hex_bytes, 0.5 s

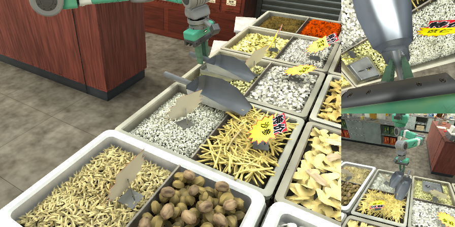R 113 437 976, 17 98 6, -69 16 -70, 18. Base. Camera 596, 0 57 82, 100 0 0

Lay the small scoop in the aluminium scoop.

7AD73DBCE80C80F777FFF800800800
